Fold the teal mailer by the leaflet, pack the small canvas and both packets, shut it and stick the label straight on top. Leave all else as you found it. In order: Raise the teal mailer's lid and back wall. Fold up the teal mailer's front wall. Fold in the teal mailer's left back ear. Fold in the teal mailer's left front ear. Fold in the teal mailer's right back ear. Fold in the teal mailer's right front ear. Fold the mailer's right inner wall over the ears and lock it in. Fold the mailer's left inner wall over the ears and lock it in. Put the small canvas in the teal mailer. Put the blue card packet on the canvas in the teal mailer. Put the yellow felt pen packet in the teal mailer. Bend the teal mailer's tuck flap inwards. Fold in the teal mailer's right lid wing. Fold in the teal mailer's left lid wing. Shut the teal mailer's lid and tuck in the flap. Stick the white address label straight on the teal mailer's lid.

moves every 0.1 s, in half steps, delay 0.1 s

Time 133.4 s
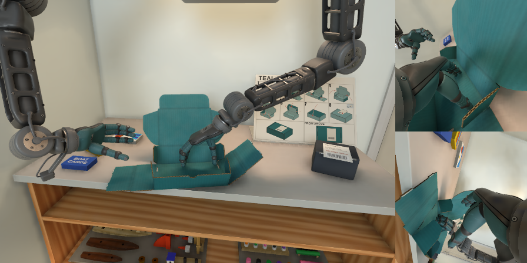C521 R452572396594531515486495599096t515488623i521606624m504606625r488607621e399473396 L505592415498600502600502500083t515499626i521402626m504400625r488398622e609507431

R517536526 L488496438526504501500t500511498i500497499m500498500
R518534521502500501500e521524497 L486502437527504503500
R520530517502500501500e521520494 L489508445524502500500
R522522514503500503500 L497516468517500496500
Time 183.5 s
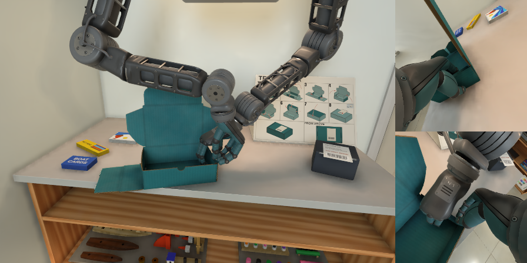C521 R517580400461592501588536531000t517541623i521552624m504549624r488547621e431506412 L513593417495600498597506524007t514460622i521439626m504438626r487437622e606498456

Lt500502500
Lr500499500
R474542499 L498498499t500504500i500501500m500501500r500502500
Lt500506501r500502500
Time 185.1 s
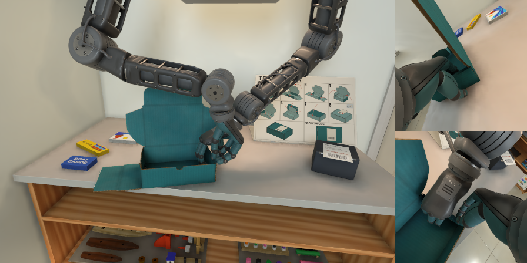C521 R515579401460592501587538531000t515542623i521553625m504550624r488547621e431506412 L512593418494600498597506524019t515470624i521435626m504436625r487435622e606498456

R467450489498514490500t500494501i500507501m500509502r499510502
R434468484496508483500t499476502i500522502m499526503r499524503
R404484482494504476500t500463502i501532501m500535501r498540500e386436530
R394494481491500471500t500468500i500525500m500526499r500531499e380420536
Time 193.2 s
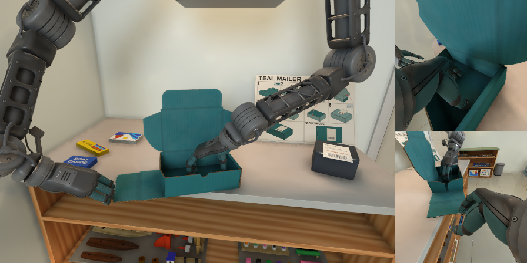C521 R437591373511581558598500481044t515517624i521577625m504577625r488577622e404491408 L511594400503599513597500477071t515497624i521410626m503410625r487410621e609513417

Re478514513 Lm498490503e499534502
R499500502e484512510 L507524501e497528500
Re490508505 Le494520500
hold
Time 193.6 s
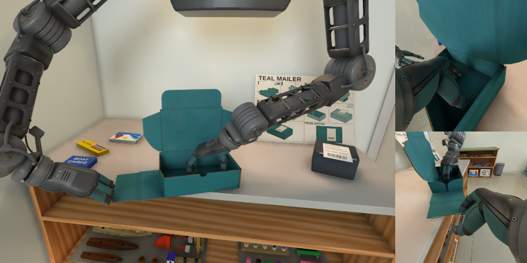C521 R437591373511581558598500481044t515517624i521577625m504577625r488577622e400494411 L511594400502599512597501477072t515497624i521410626m503409626r487410621e611519418

Lm498491502
hold
hold
R512500474500492500500
R525500450499484502500 Lm499493502
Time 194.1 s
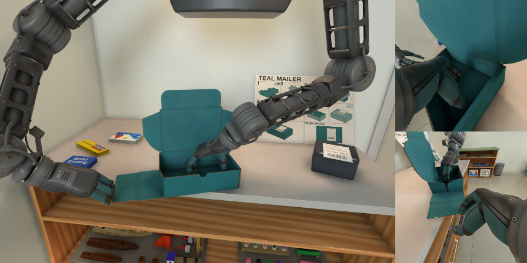C521 R437591373511581558598500482044t515517624i521577625m504577625r488577622e399494411 L511594400502599512597500477072t515497624i521410626m503409625r487410621e611519418

R536502435500480500500 L511524502
R531512447503482500500
R515534476508492499500 Lm499496503
R502554504514502499500
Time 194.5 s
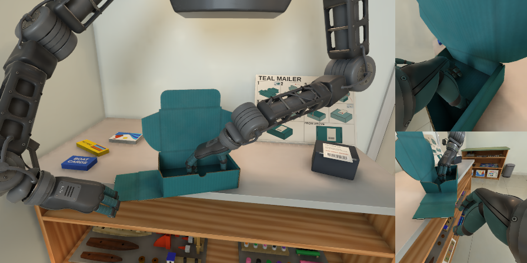C521 R443593361504580559600500494044t515517624i521577625m504577625r488577622e409498399 L511594400502599512597500477073t515497624i521410626m504406625r487410621e611519418

R492556527514504499500 Lm498497503
R494544532511502499500 Lm498497503
R489528533507498501500 Lm498498502
R491512532504496501500 Lm499499502
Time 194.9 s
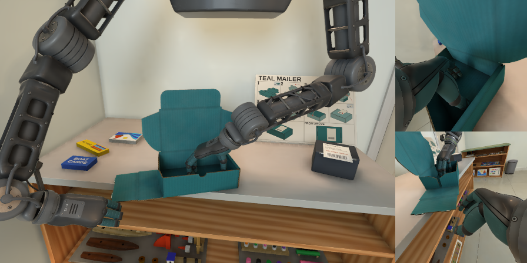C521 R442603366506574567600499492044t515517624i521577625m504577625r488577622e422504392 L511594400502599512597501477073t515497624i521410626m504407626r487410621e611519418

R491496522503496500500
R492482512503500497500 Lm499500502
R496470502500502494500
R496460502499506492500 Lm499500503
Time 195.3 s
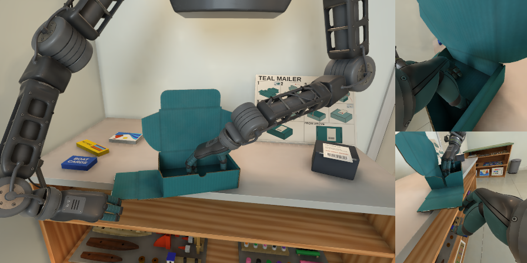C521 R441601370506573568600498493045t515517624i521577625m504577625r488577622e420504394 L511594400502599512597501477073t515497624i521410626m504407625r487410621e611519418

R505444507499514483500 Lm499501503
R515428513500524473500 Lm499501503
R530422521498528463500i500499501 Lm499502503
R543424524496530459500
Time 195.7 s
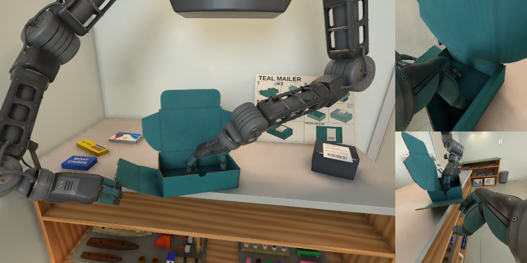C521 R444589371523572565597485482045t515517624i521577625m504577625r488577622e408500403 L511594400502599512597501477072t515497624i521410626m504408625r487410621e611519418

R558434525494526458500
R562444523492520461500 Lm499501502
R556462515491512468500 Lm499501502
R542478510491508476500
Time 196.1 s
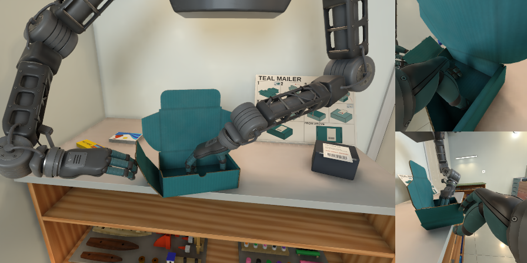C521 R456575375552565556585458468044t515517624i521575626m504577625r488577622e401498417 L510594400502599513597501477072t515497624i521410626m504409625r487410621e611519418

R533488508490504484500i500501499 Lm499502502
R526490512488502487500i500502499
R517492517482500490500
R507496528475496492500i501503500 Lm499503503
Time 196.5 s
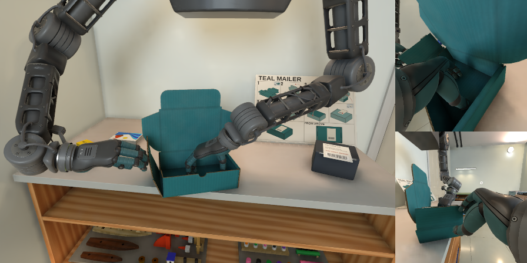C521 R462572377561562549579446470044t515517624i521575625m504577625r488577622e401499421 L510594400502599513597501477072t515497624i521410626m504409625r487410621e611519418

R500496537468494494500
R494496543464492495500
R492498546460490497500 Lm499503502
R489500546459490498500i499499500 Lm499503502
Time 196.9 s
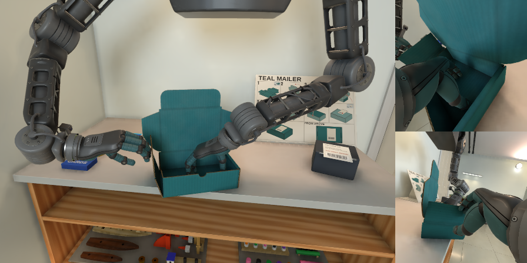C521 R462572384562570536577438488045t515517624i522578625m504576625r488577622e397496427 L510594400502599513597501477072t515497624i521410626m504409625r487410621e611519418

R489500543460490500500
R487500542463490500500
R491500535469492499500m501501500
R493500529474494499500
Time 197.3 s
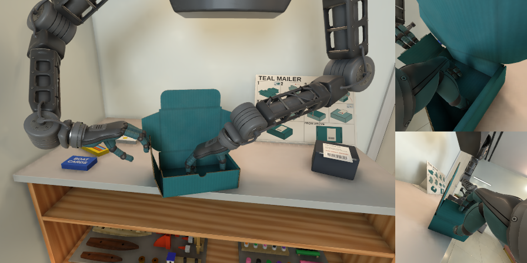C521 R459572392560578520577438511044t515517624i521577625m504576625r488577622e392489435 L510594400502599513597501477072t515497624i521410626m504409625r487410621e611519418

R497500516
R500500506496498499500 Lm499504503
Rm500501500
hold
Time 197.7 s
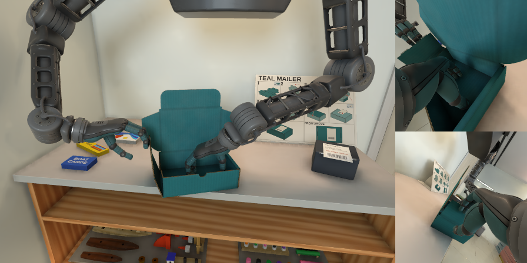C521 R458572394560579514577438518044t515517624i521577625m505576625r488577622e391486437 L510594400502599513597501477072t515497624i521410626m504409625r487410621e611519418

Lm499504502
Rm499501500
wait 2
R503502500
R504502501m500501501
hold
R503502503
R502502501
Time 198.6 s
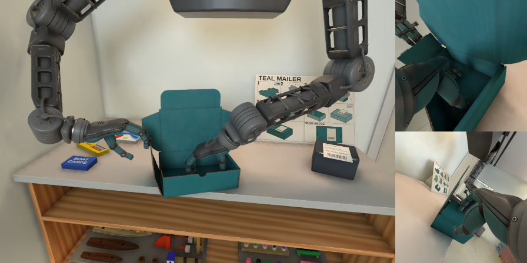C521 R459572394560579514576438518045t515517624i521577625m504577626r488577622e391487437 L510594400502599512597501477071t515497624i521410626m504410625r487410621e611519418

hold
R509500502500500503500t500495500i500505501m500506500r500504500
R517498505499500507500i500505500
R527496508496500510500m500507499r500504500
R533496511495500512500 Lm500504502
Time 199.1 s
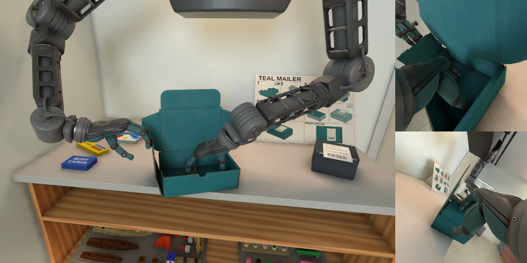C521 R460572395558580514578440518051t515514624i521580626m504581626r488580622e390486437 L510594400502599513597501477071t515497624i521410626m504410625r487410621e611519418

R542500513498500511500
R550506512498500511500m501501500
R553516512498500509500
R548526513498500506500
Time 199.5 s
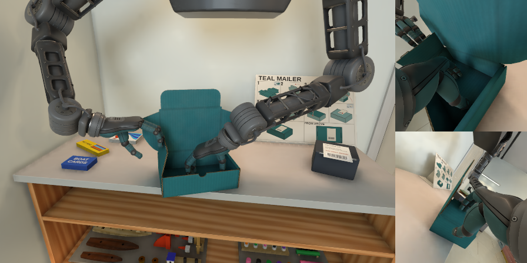C521 R467572397551585512583447520055t515512624i521582625m504584625r488582622e390485438 L510594400502599512597500477071t515497624i521410626m504410625r487410621e611519418

R539536510499500507500m500500501
R529542507498500511500m500499501 Lm499501503
R520544504497500516500t500504500i500496500m500496500r500497500 Lm498500503
R510544504494500519500 Lm498499503
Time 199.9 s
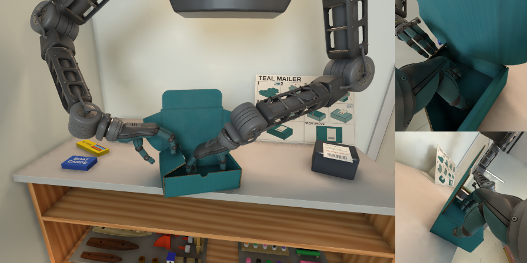C521 R475578399546588511585452520056t515512624i521582625m505584625r488582622e393490438 L510594400503599512597500477070t515497624i521410626m505412625r487410621e611519418

R503540503493500529500t500505500i500495500m499495500r500495500
R502534501491500540500t500504500i500499500m499499500r500495500 Lm498498503
R504526501490500545500t500504500i500501500m500501500r500495500
R506524502489500543500t500504500m500502500r500495500e499502492
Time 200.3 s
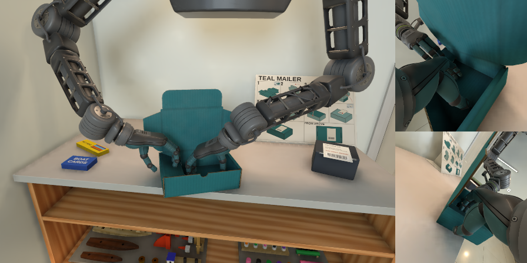C521 R476587399528596507593471522047t515517624i521578625m504580625r488577622e394491436 L511594400503599513597500477070t515497624i521410626m504412625r487410621e611519418

R504524501491500535500t500504500r500501500 Lm499497504
R502526501494502522500t500504500 Lm499496504
R496522499t500504500
Rt500504500 Lm498495503
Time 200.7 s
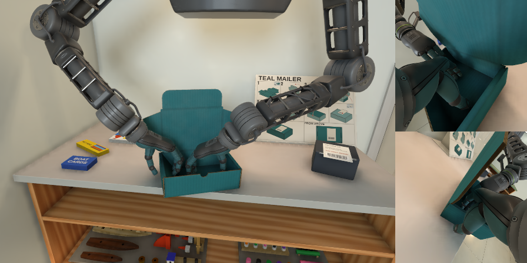C521 R476591399505600501597495523044t515521624i521580625m504582625r488575621e394492434 L511594400503599512597500477070t515497624i521410626m504412625r487410621e611520418

R494506500t500504500
R494504500501500498500t500503500
R494502500503500497500t500503500 Lm498494503
R493500502t500503500 Lm499494502
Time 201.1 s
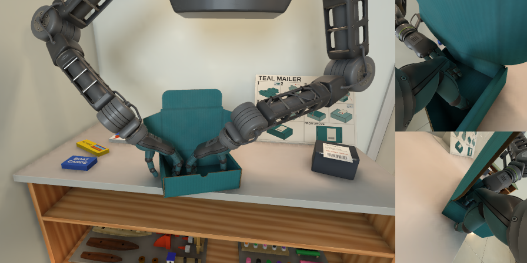C521 R475593398505600500597496523040t515526624i521580625m504582625r488576621e395493434 L511594400503599513597500477071t515497624i521410626m504411625r487410621e611520418

R494500500501500498500t500503500
R494500500501500498500t499503500r500500501
R494500500t499503500 Lm498494503
Rt500503500 Lm498494503
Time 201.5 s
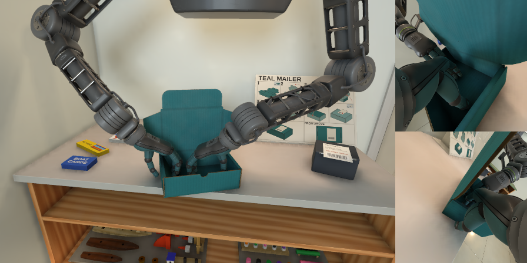C521 R475593398506600501597494523037t515529624i521581625m504582625r488578622e394492434 L511594400503599512597500477071t515497624i521410626m504410625r487410621e611520418

Rr500499499
R499500502500500503500t500502500
Rt500503500
Ri501500500r500499500
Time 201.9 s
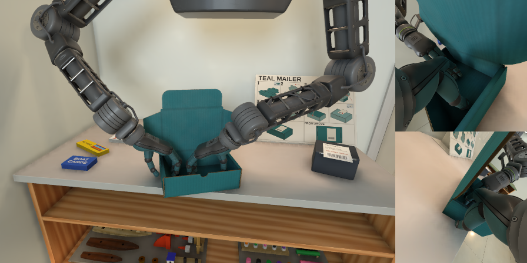C521 R474593398506600501597494523034t515532624i521581625m504582625r487579621e394492434 L511594400503599512597500477071t515497624i521410626m504410625r487410621e611520418

Rt500503500r500500501
Rt500503500 Lm498493503
hold
Rt500503500r500499500
Rt500503500
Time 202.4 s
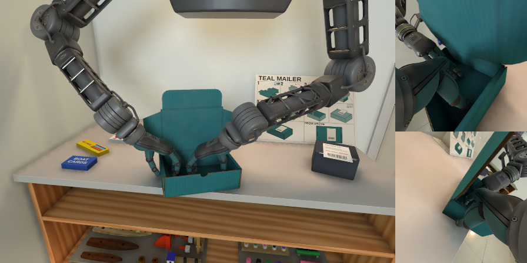C521 R474592398505600501597495523030t515537625i521582625m504582625r487580622e394492434 L511594400503599513597500477071t515497624i521410626m504410625r487410621e611520418

Rt500499500
Rt501509496i499493500m500497500r500498499
R499500502t502521490i499486499m500493499r500496499
Rt504531484i499480497m500490498r500495499 Lm498492503
R502498501501500496500t504528486r500495500
R506496502501500493500i500483497m500493499
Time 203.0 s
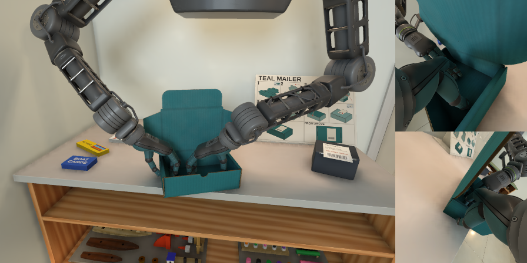C521 R474593398505600501597495523021t515542622i521577625m504578625r487577621e394492434 L511594400503599513597500477071t515497624i521410626m504411625r487410621e611520418

R507496501502500491500t504526487r500496500
R511496502502500489500t504527487i500485497m500495499r500495499
R514494502503500487500t504527486m500496499 Lm498490503
R514494502503500487500t503527486i500487496m500496499r500496500 Lm498489502
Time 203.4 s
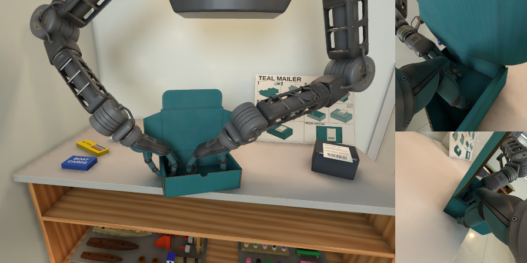C521 R473593398510599502597490523012t516544622i521571625m504573624r487572621e394492435 L511594400503599513597500477070t515497624i521410626m504412625r487410621e611520418

R514494502504500490500i500488496m500496499 Lm498487502
R514492502501500493500r500497500 Lm498485502
Rt503524487i499490497m500497499r500497500 Lm498483503
R513492501501500496500m500498500r500498500 Lm497481503
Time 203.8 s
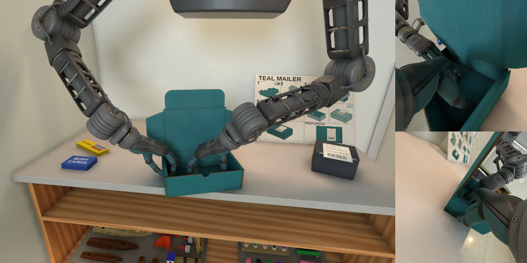C521 R474593398515599504596485523005t516548621i521567624m504568623r487568621e395493435 L511594400503599513597500477068t515497624i521410626m505416624r487410621e611519418

Rt503525487r501500500 Lm497480503
Ri500490497 Lm497479502
Lm497478502
Rm500498499r500498500 Lm497477502
Rr500497499 Lm496477502
Rt502524487 Lm496476501
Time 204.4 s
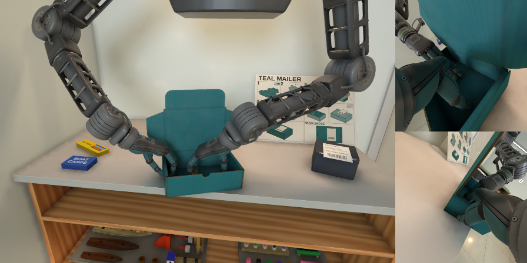C521 R474593398516599504596484523004t516548622i521567624m504568623r488567621e395493435 L512594400503599513597499477069t515497624i521410626m504415624r487410621e611519418

Rr499500500
L504516501t500495500i500504500m499498503r500505500
R514494502500500500500r500499500 L506502502m499503502
R514494502499502502500 L506482502501500490500t500495500m500504501r500505500
R513496501499502504500t502523488i499486496m500495499r501495499 L504464501t500495500i500504500m500505500r500505500
R506500500498502506500t502521489 L495448496499498492500i500504500m500506500r500505500
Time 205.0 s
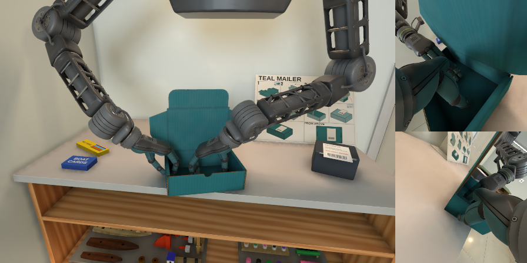C521 R476593399515599504596484522004t516550621i521569624m504569623r488569621e395493435 L513593400506599513597497477061t515492624i521414626m504418626r487414621e612519418

R506502500498502506500m501493498 L495440488499498492500t500496500i500504500m500505500r500505500
R506502502499502507500t501521489i500484495 L492438479498498490500t500496500i500505500m500505500r500505500
R505502504499502507500r500498499 L488444474498498487500t500496500m500505500r500505500
R502502504499502504500 L483452477498496487500t500496500i500505500m500505500r500505500
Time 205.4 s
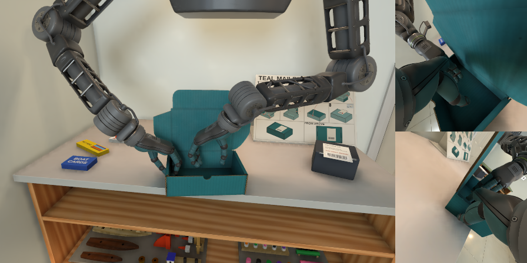C521 R477593399511599502597489521003t517550622i521570624m504568623r488566621e395493435 L512581398512599512597491478051t515487624i521419626m504424625r487420621e611520417

R499502507500504503500 L478466483498496487500t500496500i500505500m500505500r500505500
R499502513500506503500 L474480488498498487500t500496500i500506500m500505500r500505500
R500502521500508503500t500521489i500484496r500496499 L470488489498498487500t500496500i500506500m500505500r500505500
R499500528499510502500 L468492491499498489500t500495500i500506500m500505500r500505500
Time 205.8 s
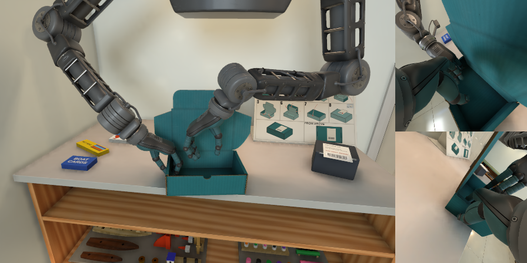C521 R477593400508600502598492518003t516550622i521569624m504568623r488567621e395493435 L508573394520597511596482481040t515483624i521425626m504431625r487426621e604522413

R500500537500512503500 L464494492499498489500t500495500i500506500m500505500r500505500
R498502541500514503500 L457494494499498489500t500495500i500506500m500505500r500505500
R498502541500516503500 L445494499498496490500t500495500i500506500m500505500r500505500
R497502540499516504500 L434496503498496490500t500495500i500506500m500505500r500505500e425506495
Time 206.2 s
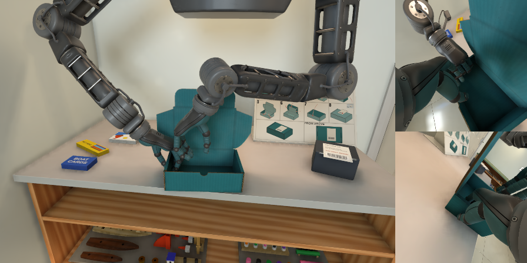C521 R477593407506600501599494510003t516550622i522569625m505568623r488566621e393490440 L501572392528595511595474482027t515477624i521433626m504437626r487433621e593524410

R498504536499514504500 L424498508498498490500t500495500i500507500m500506500r500505500e416502495
R499504528500510503500 L423500509497498492500t500495500i500507500m500506500r500505500
R498504520500508503500 L431502509497498495500t500495500i500507500m500506500r500505500
R498504514 L445506511498500496500t500495500i500507500m500506500r500505500e448492481
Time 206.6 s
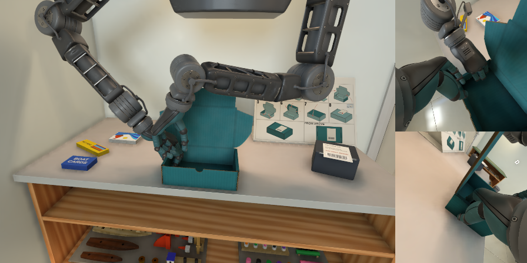C521 R477593414504600500600496500003t516550622i522569625m505568623r488566621e392487444 L486571394535593510593467485014t515472625i521441626m504444626r487439621e576524408

L460510510500500497500t500495500i500507500r500505500e464492474
Rt499521489r500497499 L472512507t500494500r500505500e477494477
R500504500 L481514507498500499500t500494500r500505500e486494482
L486516507t500494500r500504500e489496482
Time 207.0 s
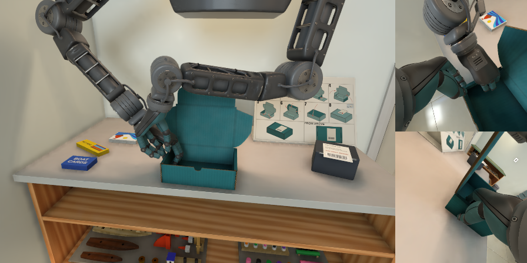C521 R476593416504600500600496498003t516550622i522569625m505568623r487566621e392486446 L476573395537592509592465485002t515466625i521448626m504449626r487445622e567523404

R500504500500500500500 L488512505500500500500t500494500e490496484
L490510505t500497499i500502499m500501499e493498486
Lt501489496i499507497m500503498
L500502500500498500500t502481492i499512495m500505497
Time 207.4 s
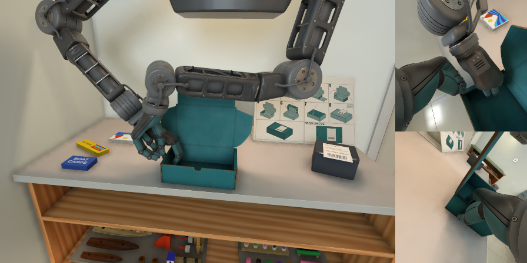C521 R476593416504600500600496498003t516550622i522569625m505568623r487566621e392486446 L474575397538592509592464485000t515460625i521449626m504450626r487449622e565522401

Lt502480492i499512495
Rt498520490m500494498 Lt501490496i500507497m500502499
Lt501500499i500502499m501500500
hold
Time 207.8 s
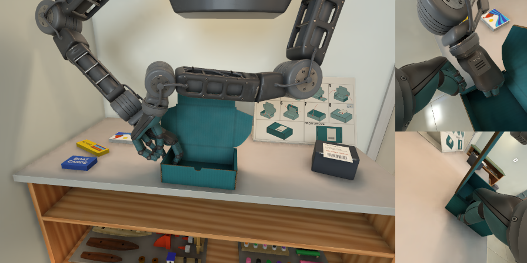C521 R476593416504600500600496498003t516550623i522569625m504568623r487566621e392486446 L474575397538592509592464486000t514457623i522449625m504451624r487449622e566522401

Lt500499499
hold
L502502501
hold
hold
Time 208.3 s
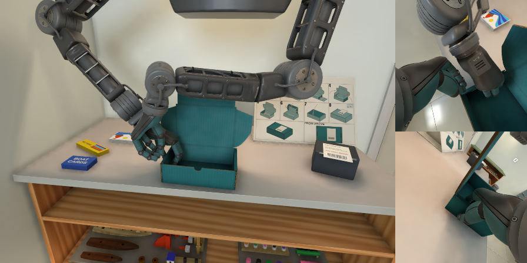C521 R476593416504600500600496497003t516549623i522569625m504567623r487566621e392486446 L474576397538592509592464486000t515459623i522449625m505451624r487449622e566522401

hold
Rt498517492i499486496m500495498 L506502500501504498500e502498489
Rt498514493i499489497m500496498r501498499 L508504499503508500500e506496478
Rt498512495i500491498m500497499 L510506498503508500500
Rt498510495i500492498m500498499 L510508498503506500500e509498478
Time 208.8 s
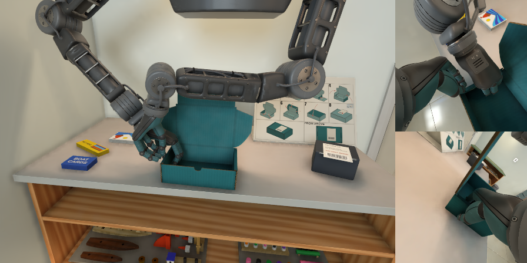C521 R476593416504600500600496498004t516549623i521569625m504568623r488566621e392486446 L475576397538592509592464483000t515459623i522449625m505451624r487449622e566522399

Rt498509496i500493498r500499500 L508512499e507496477
Rt498508496m500498499 L507516498500502500500t501496500i499503499e506496478
Rt498508497i500494499 L504514501e505496483
Rt498507497m500499500 L506514500e506498484
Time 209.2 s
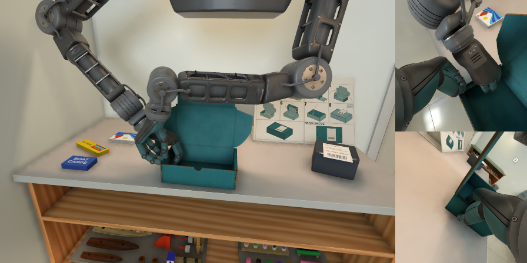C521 R476593416504600500600496498005t516549623i521569624m504568623r488566621e392486446 L476579396538592509591464480000t515459624i521449625m505452624r487449622e568521395

Ri500494499 L508516499e506498484
L510518498i499505499m499500502r500504500e507498483
Rt499506498i500494499 L514520496t500494498i499506498e509496484
L517524496t501491497i499507498m500499502e510498485
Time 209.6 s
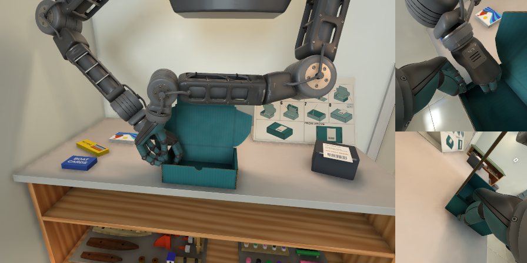C521 R476593416504600500600496498005t515549623i521569625m504569623r488567621e392486446 L476580396538592509591465480000t515461625i521451625m505456622r487451622e569520391

Ri500495499 L518528497t501489496i500506498e511500491
Rt499505498i500496499r500498499 L521530497t501487496i500506498
Rt500501500i500499500m500499500r500499500 L523532499t501486495i499506497m500497502
Rt500499500i500501500m500501500r500501500 L525534498t501485494i499506497
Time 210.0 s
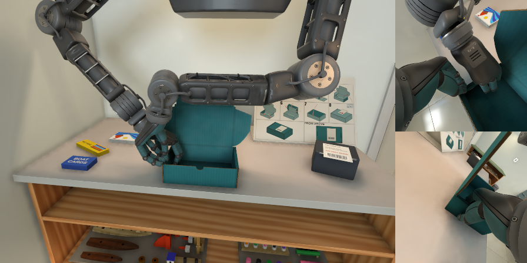C521 R476593416504600500600496498005t515549623i521570625m504569623r487568621e392486446 L476580396537593509592465480000t515462625i521453624m505458621r487453622e569519389

Rt500497500i500502500m500502500r500502500 L527538497t501484494i499507497m500497502
L528540498
L530540497
L531542498
